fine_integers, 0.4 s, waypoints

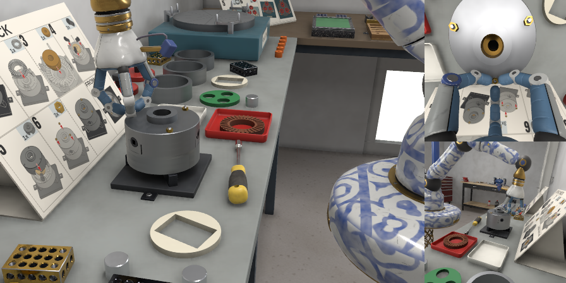R 590 9 114, -10 0 -99, 53 85 -5, 14, tips 0 -15 132, 13 8 133, -14 7 133. Base. Camera 264 733 426, 21 -88 -42, -97 -24 0
58975,853,11448,-8397,-29223,409,1434,0,-1491,13218,1312,762,13287,-1351,745,13272,0,0,0

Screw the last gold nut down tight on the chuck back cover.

58964,880,11225,1775,-30302,-180,30,0,-784,13301,597,325,13307,-635,373,13287,4,-5,-4
